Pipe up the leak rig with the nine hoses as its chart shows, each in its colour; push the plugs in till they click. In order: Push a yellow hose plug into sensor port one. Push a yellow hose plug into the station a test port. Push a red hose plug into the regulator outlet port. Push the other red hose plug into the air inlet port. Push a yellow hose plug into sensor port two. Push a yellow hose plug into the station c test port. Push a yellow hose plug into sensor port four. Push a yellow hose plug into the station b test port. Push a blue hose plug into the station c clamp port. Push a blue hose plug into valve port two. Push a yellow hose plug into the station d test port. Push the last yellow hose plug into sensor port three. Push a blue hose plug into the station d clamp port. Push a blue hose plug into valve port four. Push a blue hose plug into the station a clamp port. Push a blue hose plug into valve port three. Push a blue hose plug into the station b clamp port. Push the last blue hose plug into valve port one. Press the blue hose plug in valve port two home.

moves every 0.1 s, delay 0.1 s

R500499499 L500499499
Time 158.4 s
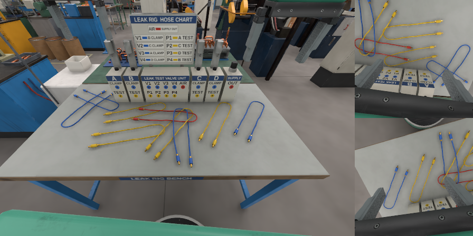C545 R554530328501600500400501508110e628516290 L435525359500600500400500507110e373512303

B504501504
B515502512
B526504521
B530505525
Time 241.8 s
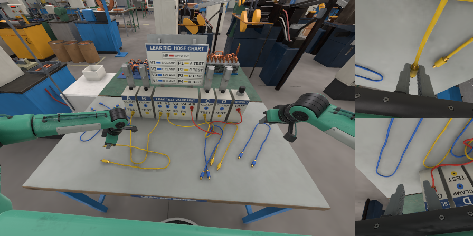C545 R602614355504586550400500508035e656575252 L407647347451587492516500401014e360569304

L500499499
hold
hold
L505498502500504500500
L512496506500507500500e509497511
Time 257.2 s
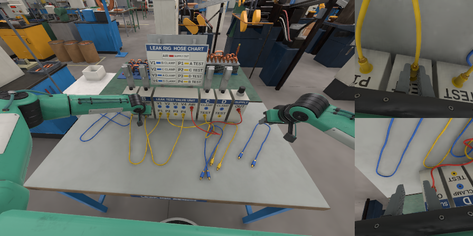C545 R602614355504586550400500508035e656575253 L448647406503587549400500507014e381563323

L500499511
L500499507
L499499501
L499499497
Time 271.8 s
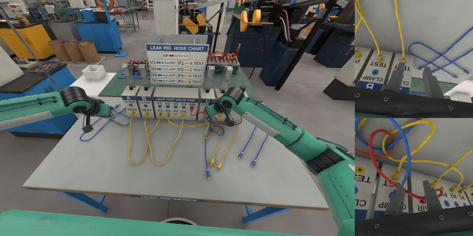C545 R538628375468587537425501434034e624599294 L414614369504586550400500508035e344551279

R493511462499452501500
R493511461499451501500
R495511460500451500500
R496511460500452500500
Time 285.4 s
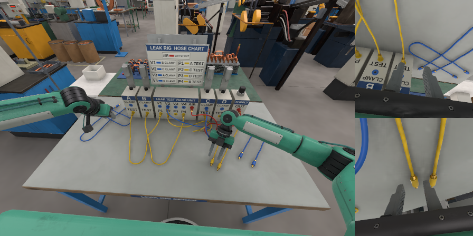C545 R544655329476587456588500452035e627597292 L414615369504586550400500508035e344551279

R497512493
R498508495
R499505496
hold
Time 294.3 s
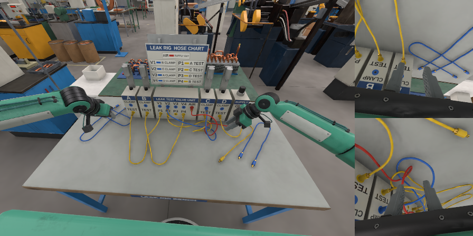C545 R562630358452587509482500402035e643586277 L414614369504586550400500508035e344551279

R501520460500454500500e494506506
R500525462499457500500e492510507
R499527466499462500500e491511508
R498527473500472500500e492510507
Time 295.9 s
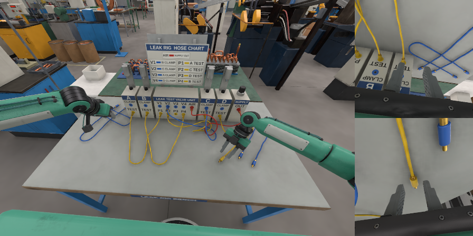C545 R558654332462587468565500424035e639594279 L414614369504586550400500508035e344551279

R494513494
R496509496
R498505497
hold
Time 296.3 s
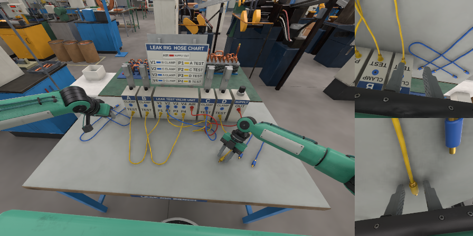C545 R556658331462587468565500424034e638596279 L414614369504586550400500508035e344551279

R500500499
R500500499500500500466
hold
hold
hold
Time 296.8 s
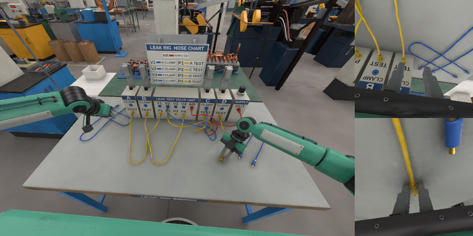C545 R556658331462587467565500424014e638596279 L414614369504586550400500508035e344551279

R500497499
R500492499
R500484499
R500477499
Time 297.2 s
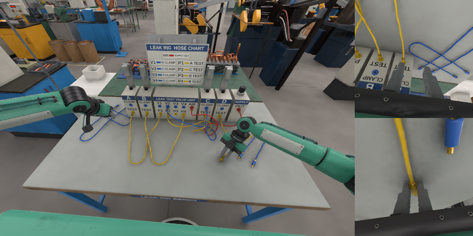C545 R556656331462587468564500424014e638595279 L414614369504586550400500508035e344551279

R500476499
R500480499
R500487499
hold
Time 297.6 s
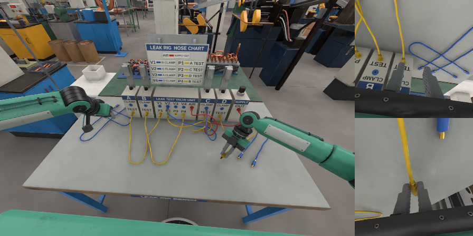C545 R556648331462587468565500424014e639593279 L414614369504586550400500508035e344551279

hold
hold
R496496502500504500500
R490492507500509500500
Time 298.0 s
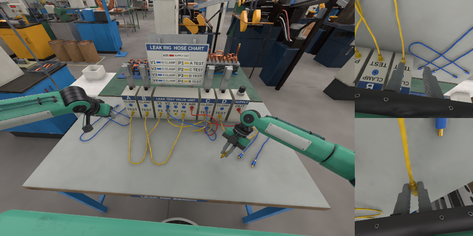C545 R556647331462587468564500423014e639593279 L414614369504586550400500508035e344551279

R482487515501517500500
R475483521501524500500e494498510
R467480527500532500500e491498514
R463479532500537500500
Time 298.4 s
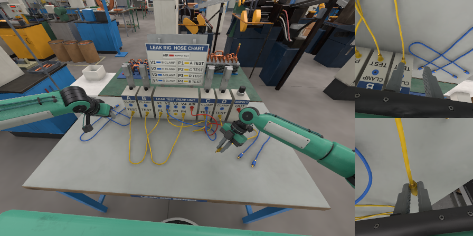C545 R548642338455587480541500409014e637592283 L413614369504586550400500508035e344551279

R461480535500539500500
R462481536501540501500
R462481535501540501500
R463482534501540500500
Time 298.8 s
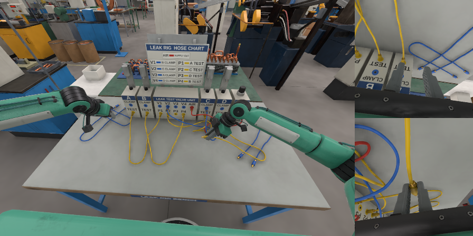C545 R532634353451587507486500401014e630593291 L414614369504586550400500508035e344551279

R464484535500540500500
R465488535500540500500
R465493534501541500500
R466497533501540500500
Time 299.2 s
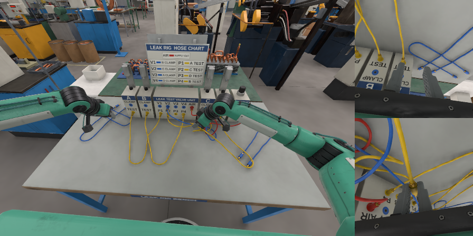C545 R515629370465587535429500430014e614595304 L414614369504586550400500508035e344551279

R467503532501539500500
R469510531500539499500
R471520528500536499500
R475528525500532500500e443510513
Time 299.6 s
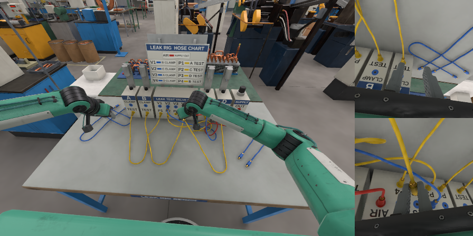C545 R503631382486587547404500471014e590599315 L414614369504586550400500508035e344551279

R482532521501526500500
R488530519501519500500
R493526515500511500500
R497519512500506500500
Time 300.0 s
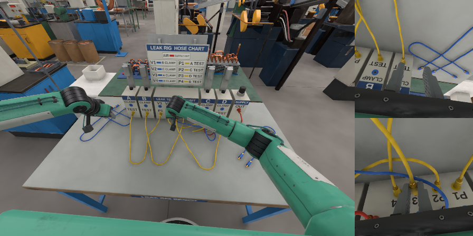C545 R496644391502587549400500504014e574603317 L414615369504586550400500508035e345551279

R500512509
R502507507
R502504505
R502503503500500499500
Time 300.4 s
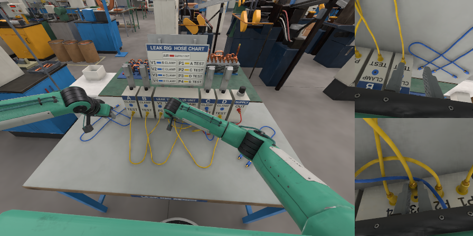C545 R495648395503587549400499507014e572604317 L414615369504586550400500508035e345551279

hold
hold
hold
R504502502
R506502505499500499500
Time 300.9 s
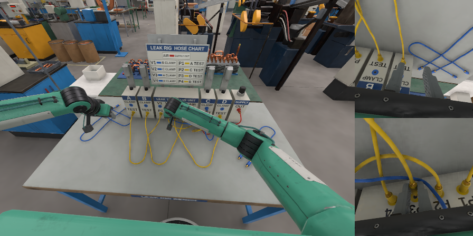C545 R495648396503587550400500507014e571604317 L414615369504586550400500508035e345551279

R506502507
R504502507
R503503509499500500500
R504503511
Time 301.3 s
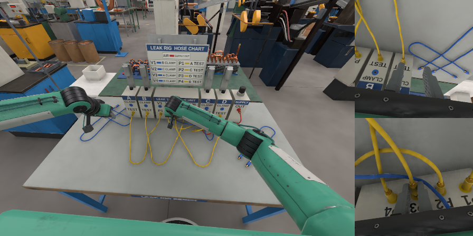C545 R496648398503587549400500507014e570603318 L414615369504586550400500508035e345551279

R504502513
R504502513
R504502511
hold
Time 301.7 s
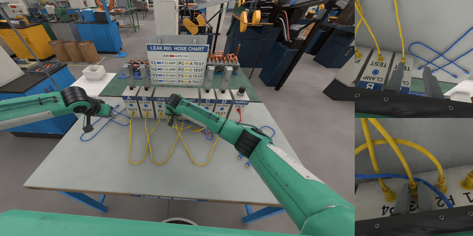C545 R496648402503588547400499507014e568602319 L414614370504586551400500508035e345551280

R503502502
R503502497
R503502496
hold
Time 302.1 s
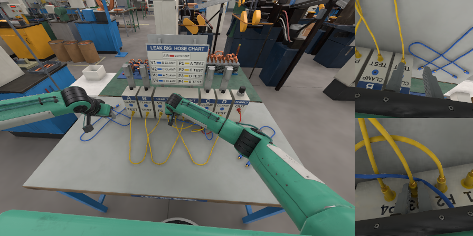C545 R496648401503587548400499507014e569602318 L414615369504586550400500508035e345551279

hold
hold
R502502499
R502502500500500499517
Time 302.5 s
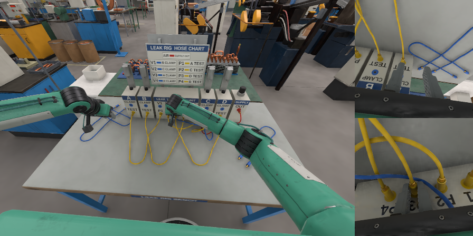C545 R496648401503587549400499507014e569602318 L414615369504586550400500508035e345551279

hold
hold
hold
R503501500
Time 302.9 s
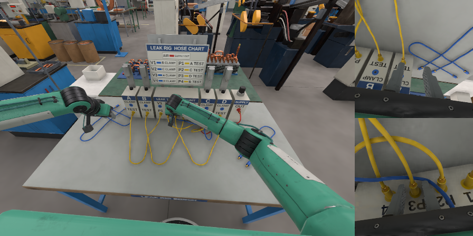C545 R496648401503587549400499507031e569603318 L414615369504586550400500508035e345551279

R503495496e502496502
R503488492500499500503e507494503
R507476487500496500500
R513467482500491500500
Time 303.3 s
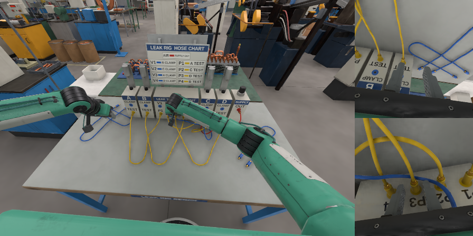C545 R497643398501587549400499504034e573600318 L414615369504586550400500508035e345551279

R523462476500483499500
R533465472500475499500
R543474470500468500500
R550485469500462500500e573490474
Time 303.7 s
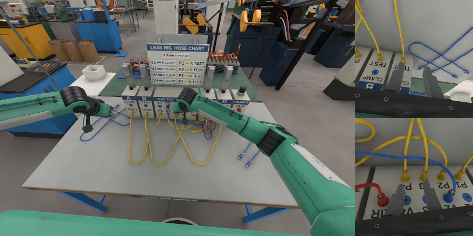C545 R509630388486587547404500472034e595597314 L414614369504586550400500508035e345551279

R555493468500459500500
R556496466500457500500
R557498464499456500500
R558499463499456500500
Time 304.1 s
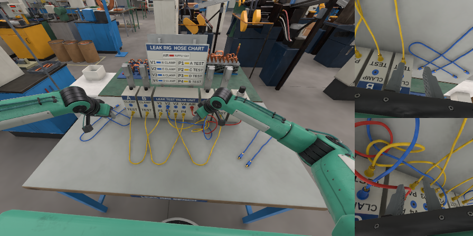C545 R534628373460587528442500418034e623593299 L414614369504586550400500508035e344551279

R559501463500457500500
R559502463500457500500
R559506463500456500500
R559509463499457501500
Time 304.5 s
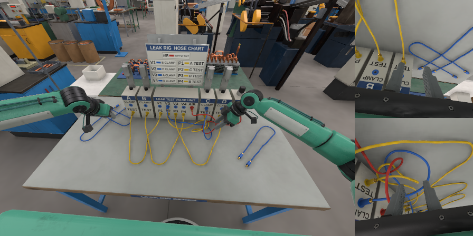C545 R554630360452587504492500400034e638589284 L413614369504586550400500508035e344551279

R560513463499458501500
R558517464500459500500e513494483
R552522467500463500500e509496487
R545526471499468500500e506500490
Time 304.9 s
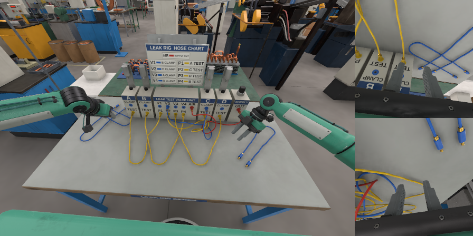C545 R577637346456587477546500411034e644587275 L413614369504586550400500508035e344551279

R532529476499476500500e502504494
R519527482500483500500
R508519488500491500500
R502512493
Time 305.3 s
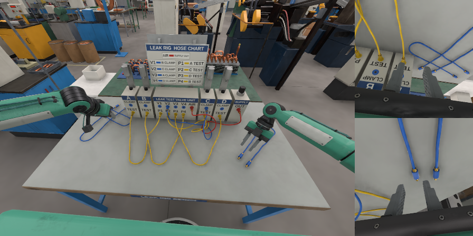C545 R587648338463586466568500426034e645588272 L413614369504586550400500508035e344551279

R499505496
hold
R500499499
hold
R500500499
R498504499
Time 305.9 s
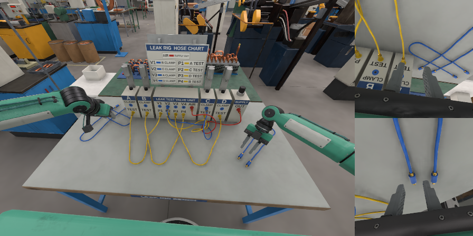C545 R586649338463587466568500426034e645589272 L413614369504586550400500508035e344551279

R496509498
R494514496
R493516494
R493515493500500501500
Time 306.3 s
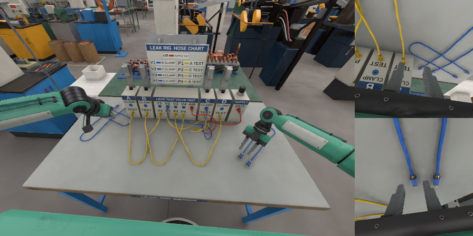C545 R585654337463587466568500426034e644591272 L413614369504586550400500508035e344551279

R494512494
R496508496
R498505497
R499502498
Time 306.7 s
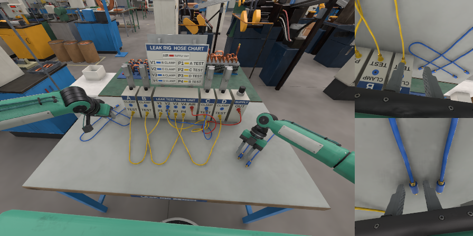C545 R582659335462586466568500426034e643593271 L413614369504586550400500508035e344551279

hold
R500500499500500500466
hold
hold
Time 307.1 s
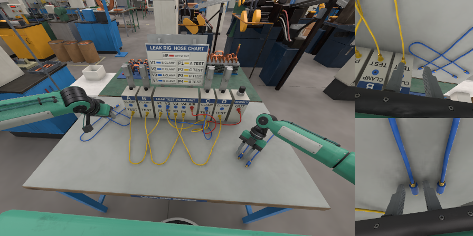C545 R582659335463586466568500426015e643593272 L413614369504586550400500508035e344551279

R499500500500500500500
hold
R499495499
R500488499
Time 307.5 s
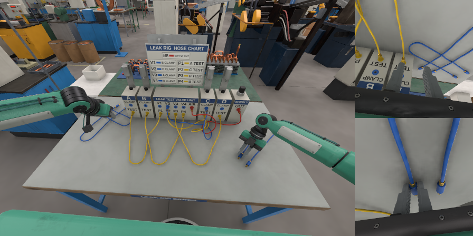C545 R582658335463586465568500426014e643593272 L413614369504586550400500508035e344551279

R501480499
R500476498
R499478498
R500483499
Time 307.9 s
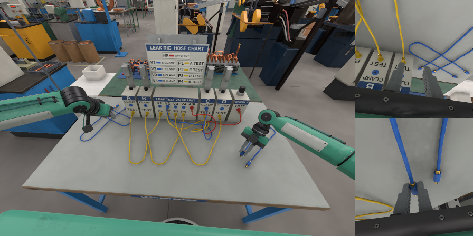C545 R582650335463586466568500426014e645590271 L413614369504586550400500508035e344551279

R500490499
hold
R500499499
hold
R500499500500501500500
R499494502500504500500
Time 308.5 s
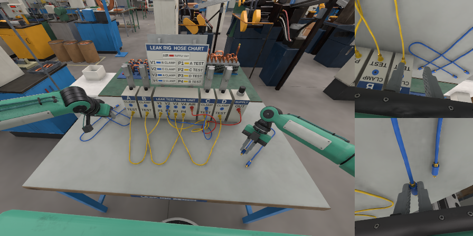C545 R582648335463586466568500426014e645590271 L413614369504586550400500508035e344551279

R497487506500509500500e502494501
R493480512500518500500
R490476518500526500500
R488475524500533500500
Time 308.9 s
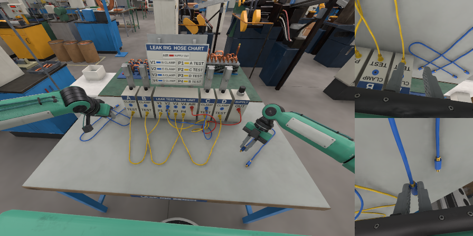C545 R580642339457586473553499415014e646587271 L413614369504586550400500508035e344551279

R487476528501539501500
R487479530501542501500
R488482531500543500500e502495499
R488485531500543500500e500495503
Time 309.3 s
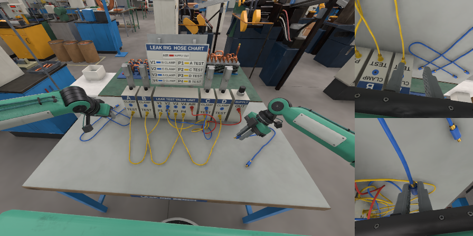C545 R575633351450586500499500400014e648585269 L413614369504586550400500508035e344551279

R489487531500543500500
R489489530500543501500
R490492530500543501500
R491495530500544500500
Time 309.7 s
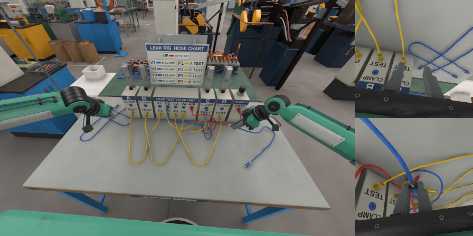C545 R570628366461586532435499424014e646585273 L413614369504586550400500508035e344551279

R492497529500544500500
R493498528500543500500
R493500527500541499500
R495502525500536499500
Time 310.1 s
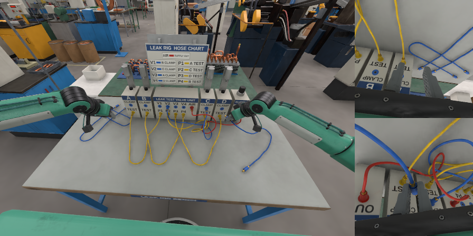C545 R567628377483586547405499467014e638589284 L414614369504586550400500508035e344551279

R496506522500530500500
R498509518500521500500
R499510514500512499500
R501508511
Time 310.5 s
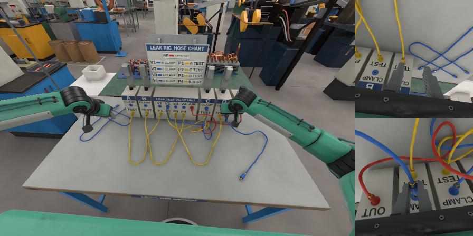C545 R566631386502587550400500505014e629593292 L414614369504586550400500508035e344551279

R502505508e495499506
R501502504
R501500502
hold
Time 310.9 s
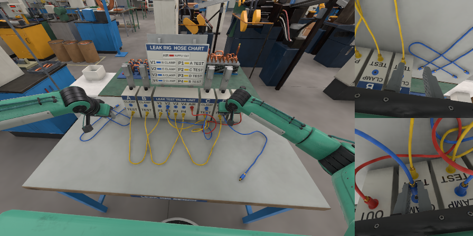C545 R566633389504587550400500507014e628593294 L414614369504586550400500508035e344551279

R501499499500501500500
hold
R500499499
hold
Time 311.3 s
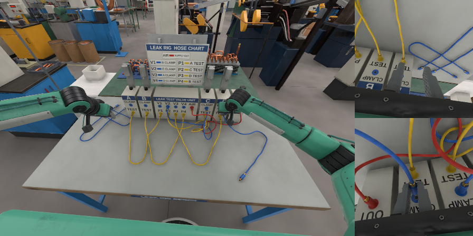C545 R566633390504587550400500508014e627593294 L414614369504586550400500508035e344551279

R501499502501500501500
R502499505
R503499508
R502499509
R501499510
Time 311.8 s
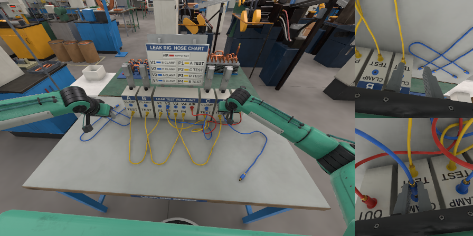C545 R567633393503586550400499507014e626593295 L414614369504586550400500508035e344551279

R501499511
R501499512
R501499512
R501499510
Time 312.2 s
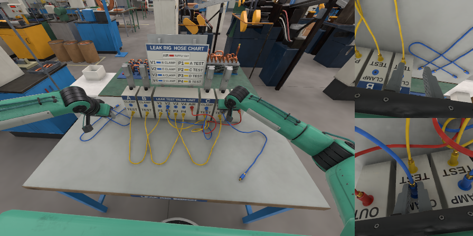C545 R567633397503587550400500507014e624593298 L414614369504586551400500508035e344551279

R501499506
R501499502
R501499497
hold
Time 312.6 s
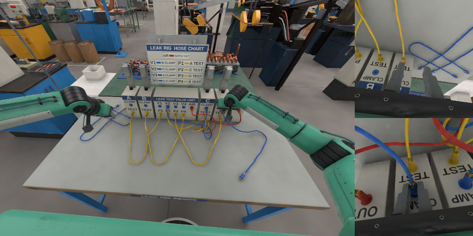C545 R567633397504587550400500508014e624593297 L414614369504586550400500508035e344551279

R500499497
hold
hold
R500499498
